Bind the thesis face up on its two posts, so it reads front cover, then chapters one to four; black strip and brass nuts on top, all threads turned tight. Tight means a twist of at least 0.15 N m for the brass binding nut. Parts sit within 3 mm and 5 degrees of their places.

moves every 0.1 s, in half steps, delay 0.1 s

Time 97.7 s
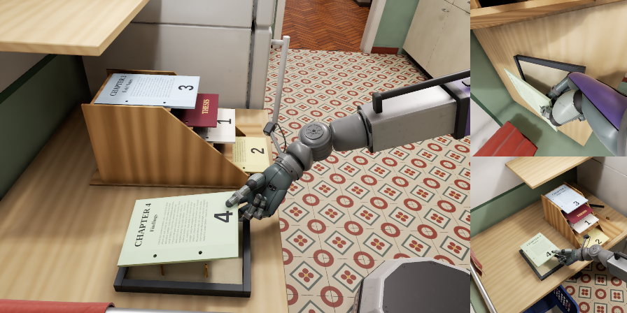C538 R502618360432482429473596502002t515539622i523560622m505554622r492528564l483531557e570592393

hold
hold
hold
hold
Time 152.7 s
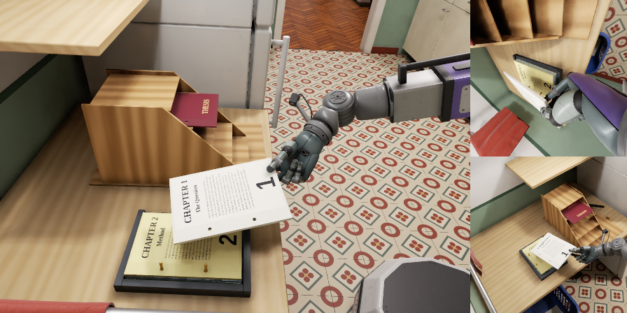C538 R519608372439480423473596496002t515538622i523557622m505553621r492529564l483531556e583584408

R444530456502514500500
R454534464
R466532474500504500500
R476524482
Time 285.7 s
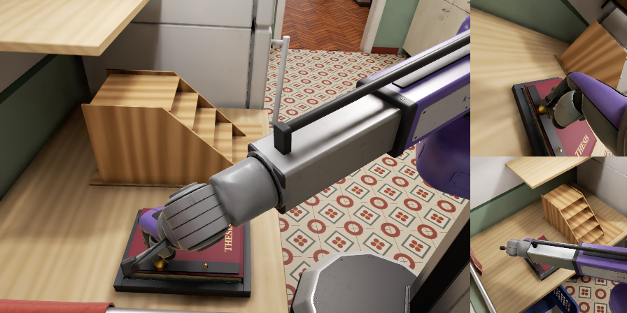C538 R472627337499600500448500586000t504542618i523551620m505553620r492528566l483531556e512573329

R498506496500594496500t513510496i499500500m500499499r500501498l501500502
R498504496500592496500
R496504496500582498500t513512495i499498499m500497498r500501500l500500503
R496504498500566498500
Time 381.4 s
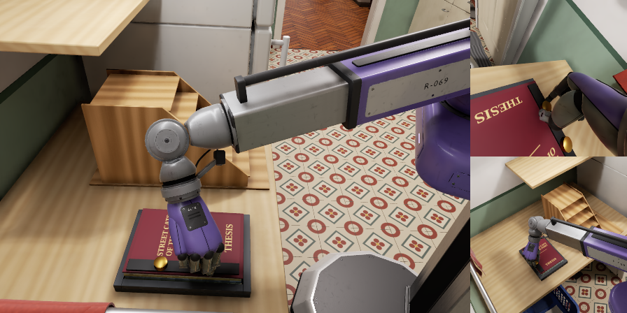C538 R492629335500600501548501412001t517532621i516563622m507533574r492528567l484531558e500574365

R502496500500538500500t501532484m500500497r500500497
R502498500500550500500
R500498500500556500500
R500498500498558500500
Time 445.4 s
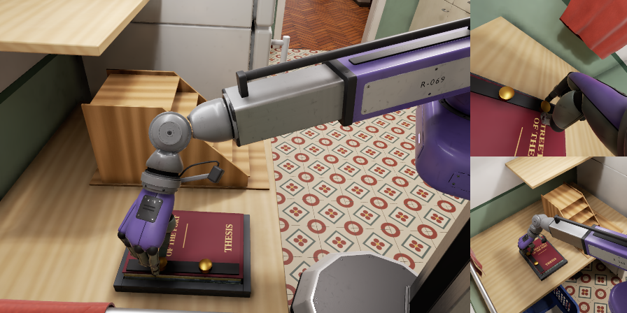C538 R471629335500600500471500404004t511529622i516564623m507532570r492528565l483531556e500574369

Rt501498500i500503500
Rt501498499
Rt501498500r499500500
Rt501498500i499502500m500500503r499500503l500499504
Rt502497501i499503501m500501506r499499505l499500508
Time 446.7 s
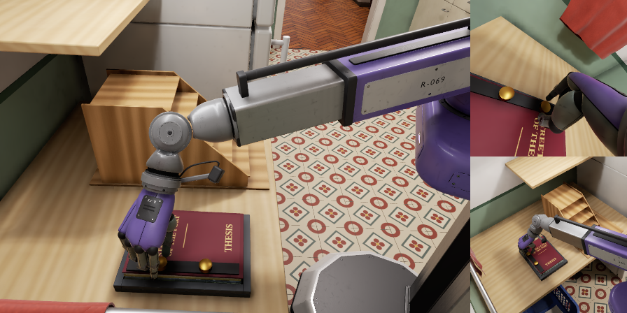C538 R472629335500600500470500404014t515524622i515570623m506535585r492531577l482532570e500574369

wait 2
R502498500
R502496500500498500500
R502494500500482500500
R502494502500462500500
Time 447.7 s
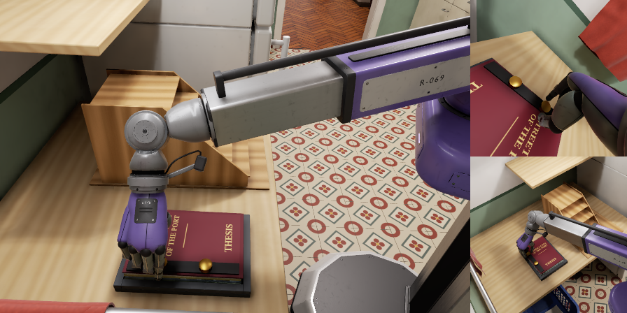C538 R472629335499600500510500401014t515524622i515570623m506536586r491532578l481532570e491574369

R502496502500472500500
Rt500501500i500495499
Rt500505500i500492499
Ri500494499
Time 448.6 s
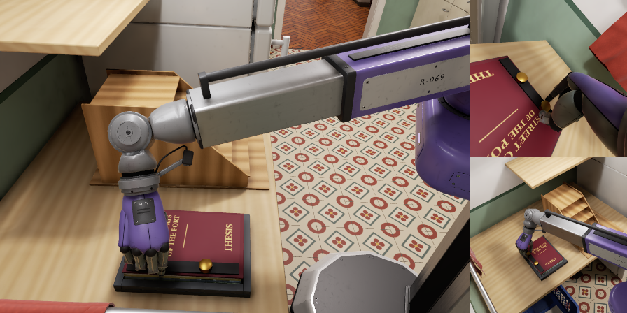C538 R472629335500600500527500404005t515531622i515565622m506536586r491531577l482532570e485574367

Rt505534482m500498496r500499496l502500496
Rm500498496r500499496l502500496
Rt504533483i507465485m500499496r500499496
Rm500499496r500499496l501499496
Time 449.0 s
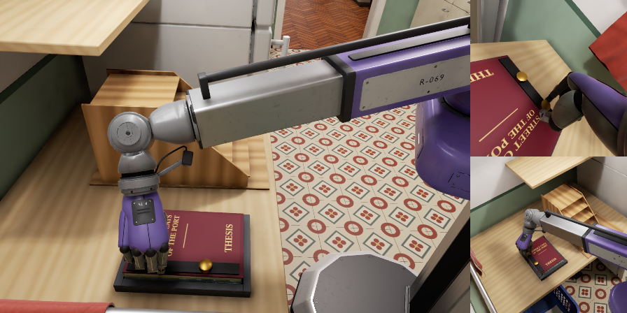C538 R472629335500600500527500404001t516532621i516564622m506533581r492530573l484531564e485574367

Rm501499496r500499496l500499496
Rm501499496r500499496l500499496
Rm500499496r500499496l500500497
Rm500499496r500499496
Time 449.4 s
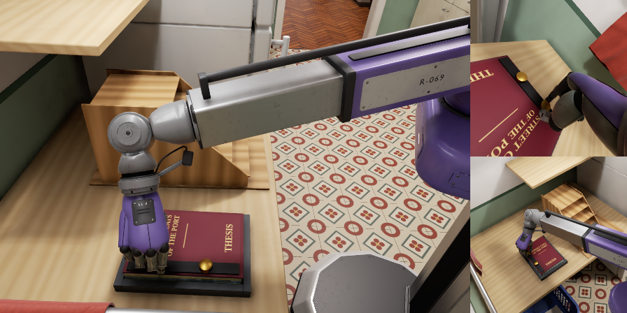C538 R472629335499600500527501404001t516532621i516563622m507532575r492529568l483530559e485574367

hold
Rm500500497r500500497l500501499
R502498500
R502500500
Rm500500498r500501498
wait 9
R504498500500510500500
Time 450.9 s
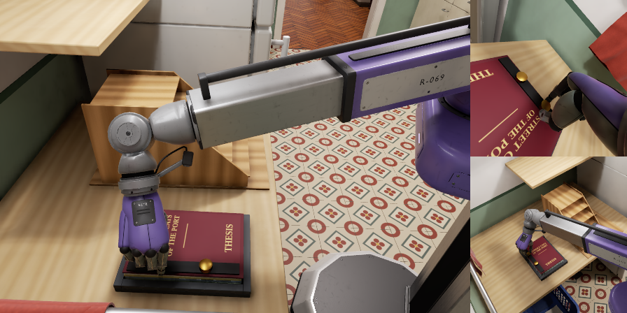C538 R472629335499600500527501404001t516532621i516563622m507532570r492529564l483531556e485574367

R504498500500524500500
R504498500498538500500
R504498500498544500500
R504498500500544500500
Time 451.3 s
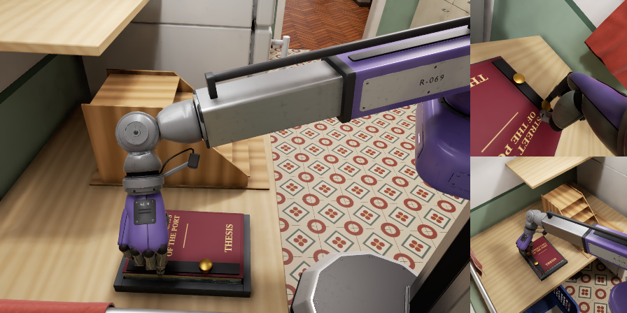C538 R472629335500600500513500401001t514531621i516563622m507532570r492529564l483531556e489574368

R504498500500536500500
R502496502500522500500
R502496502
R502496502500502502500t511534482
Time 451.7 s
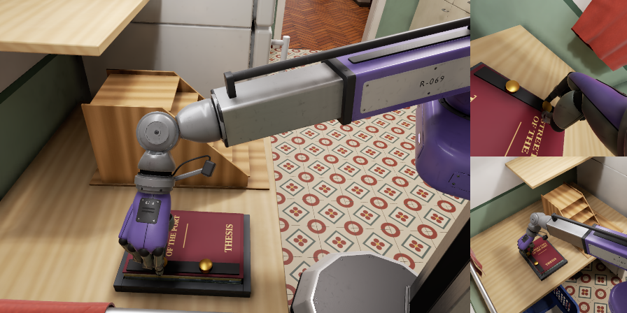C538 R472629335500600500488500401000t510532621i516562622m507532570r492529564l483531556e496574369

hold
hold
R502496500500510500500t512534482i506468486
R502496500500522500500
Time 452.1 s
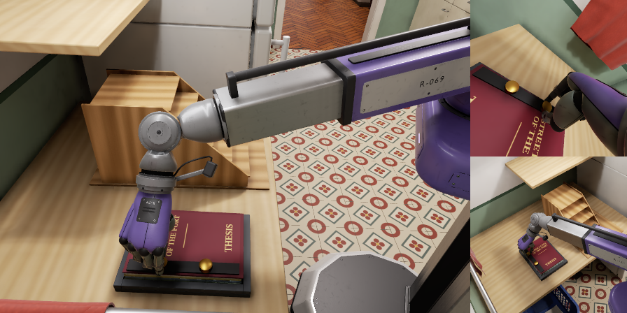C538 R472629335500600500488500401000t510532621i516562622m507532570r492529564l483531556e496574369

R502496500500532500500
R504496500500536500500t514534482
R504496500500534500500
R504496500500528502500
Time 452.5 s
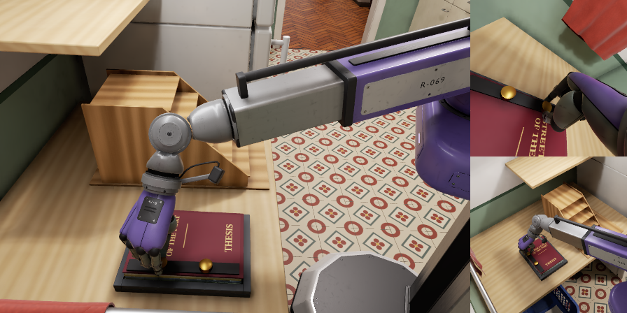C538 R472629335500600500469500405000t508532621i517562622m507532570r492529564l483531556e501574369

R504496500500516502500t516534482
hold
Rt518534481
hold
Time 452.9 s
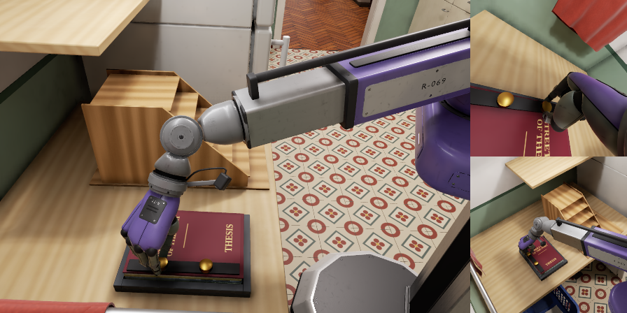C538 R472629335500600500458500409000t508532621i517561622m507532570r492529564l483531556e505574369

hold
hold
R504496500500510500500
R504496500500520500500t519534481
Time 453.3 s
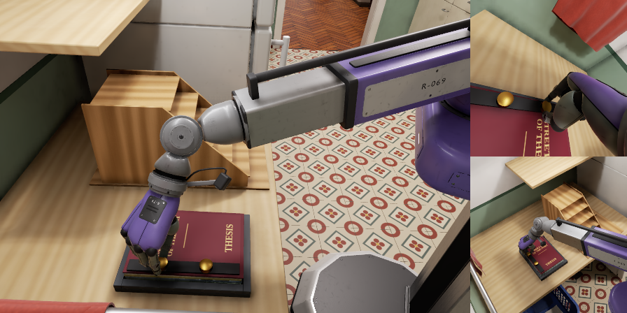C538 R472629335500600500458500409000t509532621i517562622m507532570r492529564l483531556e505574369

R504496498500526500500
R504496498500526500500
hold
R506496498500508500500t518535480i505469487
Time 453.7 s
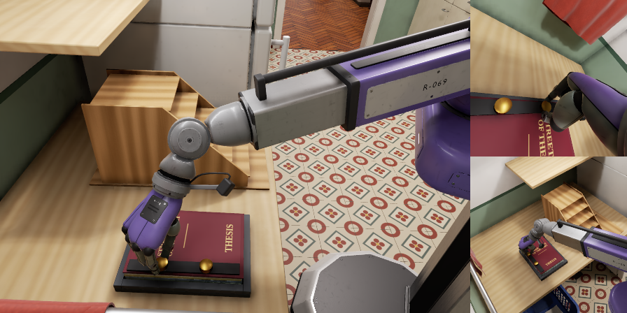C538 R472629335500600500445500417000t510532621i517561622m507532570r492529564l483531556e508574367

hold
hold
Rt519535480
R504496498500506500500
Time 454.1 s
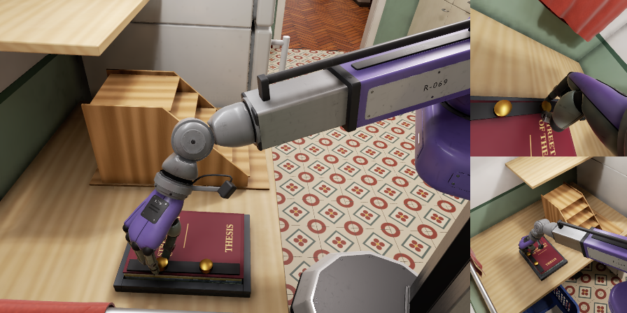C538 R472629335500600500442500418000t511532621i517562622m507532570r492529564l483531556e509574367

R502498498500514500500
R502498498500522500500
R502498498500526500500
R502498498500522500500
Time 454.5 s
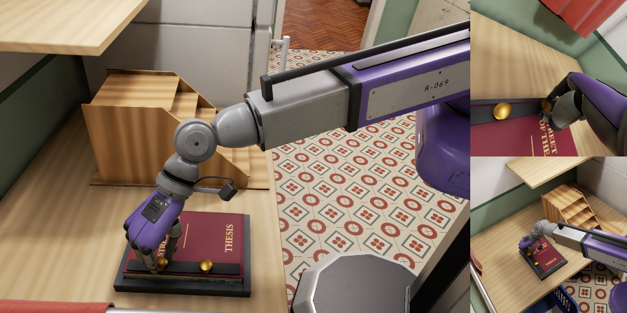C538 R472629335500600500436500423001t516531622i517562622m507532570r492529564l483531556e511574366

hold
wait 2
Rt509519493i502484495
Rt499500500i500501500r500499500
Rt500499500r500500499
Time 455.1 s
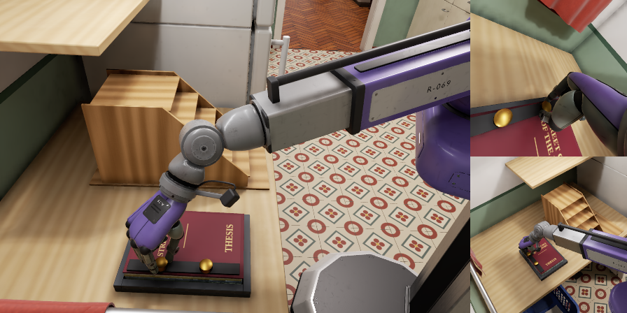C538 R472629335500600500430500429002t515530622i517562622m507532570r492529564l483531556e512574365

Rr500500499
Rt501500499i500501500r500501500
hold
Rt502496499i500506500m500500501r500500501l500500501
R502498502t502494500i499509500m500500503r499500506l499501504
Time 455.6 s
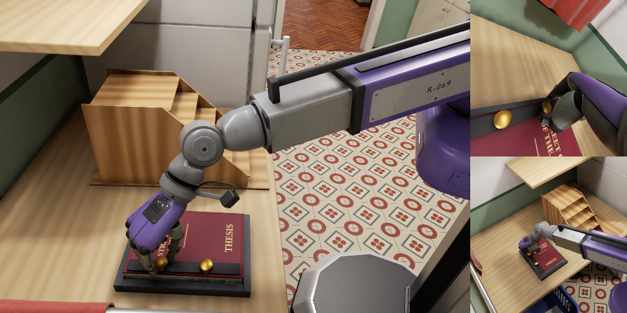C538 R472629335500600500429500429006t514527621i517564622m507532570r492529565l483531557e513574365

Rt501495501i498508501m499502511r499501507l500500506
Ri498503500m499503513r499502509l500500510
Rt499501501i499499500m499503511r500502507l500501507
Rm500502506r500501503
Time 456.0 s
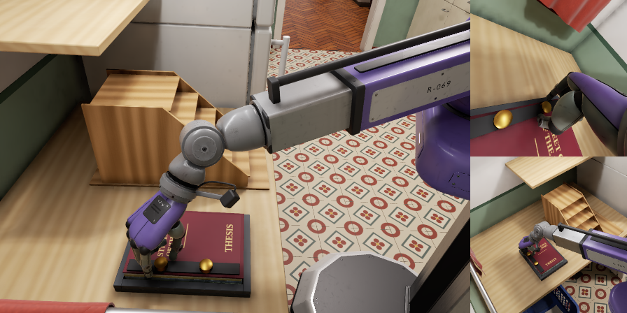C538 R472629335500600500429500429017t516522622i515572623m506534581r492530574l482531565e513574365

Rt499503500r500501503l500501502
Ri500499500m500501502l500500504
Rt500503499
R500498502500496500500l500500502
R500498502500474500500l500500501
R500498504500448500500t500501500
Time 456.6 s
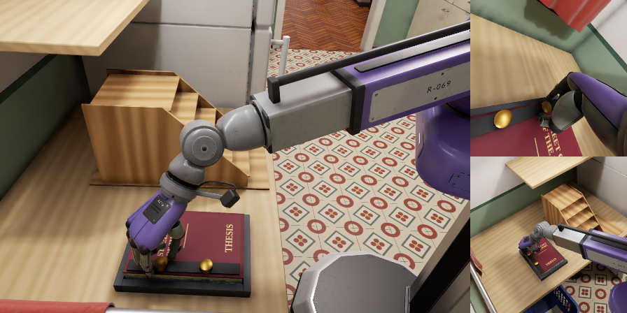C538 R472629335500600500430500429013t515525622i515571623m506536586r492532578l482532570e512574365

R500498504500432500500
R500498502498434500500t500499500
R500498502498456500500
Rt500499500
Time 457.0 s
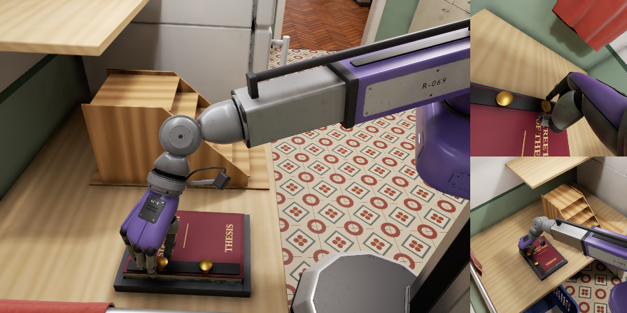C538 R472629335499600500463500407013t515526622i515571623m506536586r492532578l482532570e503574369

hold
hold
hold
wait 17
R502496500500496500500
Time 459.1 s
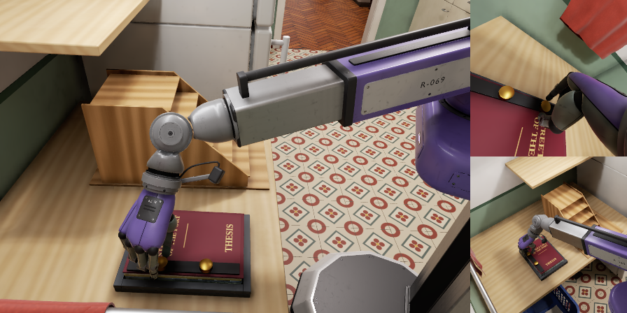C538 R472629335500600500470500405013t515525622i515571623m506536586r492532578l482532570e501574369

R502496500500482500500
R502496502500464500500
R502496502500444500500
R502498502500436500500
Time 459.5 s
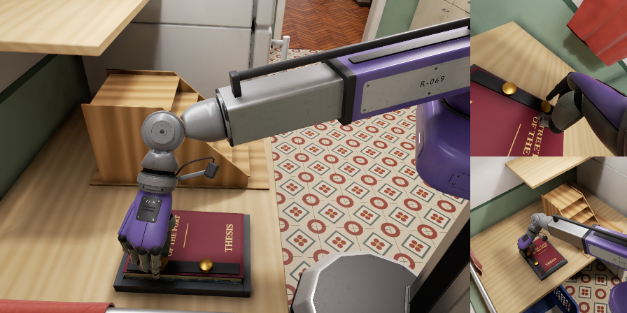C538 R472629335500600500487500401013t515525622i515571623m506536586r492532578l482532570e497574369

R500498502500442500500
R500496502500454500500
R502496502500474498500
R502498500500490498500t500501500
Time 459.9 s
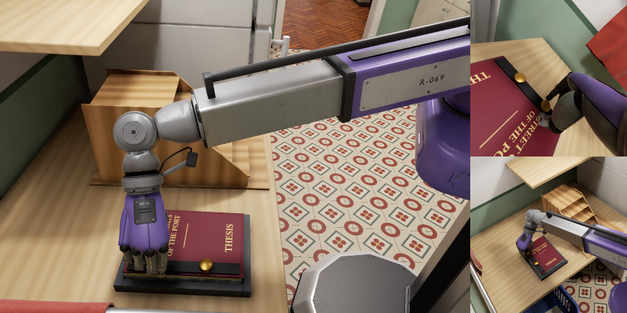C538 R472629335499600500524500403013t515525622i515571623m506536586r492532578l482532570e487574368

Rt500504500i500497500
hold
Rt500504500i500497500
Rt500503501i500497500
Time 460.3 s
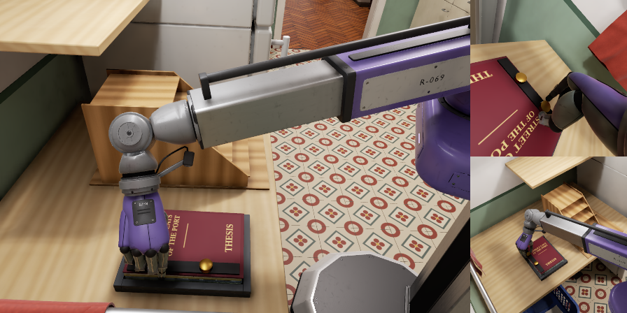C538 R472629335500600500525500403009t515528622i515568623m506536586r492532578l482532570e485574367

Rt500499500i500496499
Rt500498500i500496499
hold
Rt501509498i501497500
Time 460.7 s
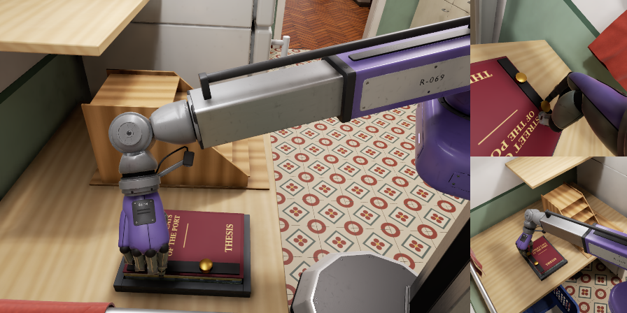C538 R472629335500600500525500403008t515527622i515564622m506536586r492532578l482532570e485574367

Rt503523492i503482495m500499497r500499496l501500498
Rt504535484i505469488m500498496l501499496
R502496502t504535482i506465485m500498496r500499496l502499496
Rt505535482m500498496r500499496l502499496
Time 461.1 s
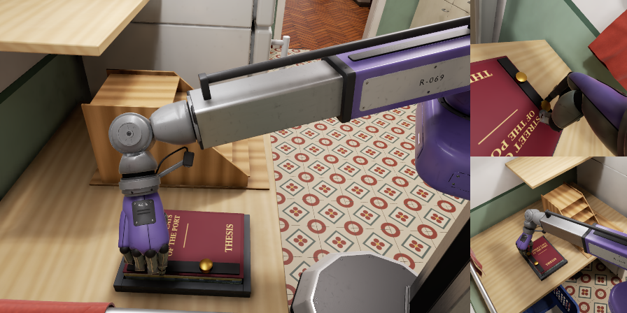C538 R472629335500600500525500403002t515531621i517562622m506535583r492531575l482531567e485574367

Rm501498496r500499496l502500496
Rm501499496r500499496l501499496
Rm500499496r500499496l501499496
R502494500500502500500m500499496r500499496l500500497
